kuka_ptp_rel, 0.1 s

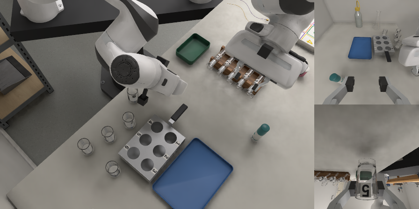R joints 3 49 38 92 9 55 -110, 562 87 867, -42 41 -81, -69 -73 -1, 35. L joints -3 15 2 122 96 43 51, 699 293 991, 57 -67 -47, -76 -65 0, 45. Camera 1028 -18 1589, -44 9 -89, 17 99 1

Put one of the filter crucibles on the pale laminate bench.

R: PTP_REL {A1 0.16, A2 1.04, A3 -0.21, A4 -0.40, A5 -0.15, A6 -0.25, A7 -0.44}
R: GRIP(26.8)
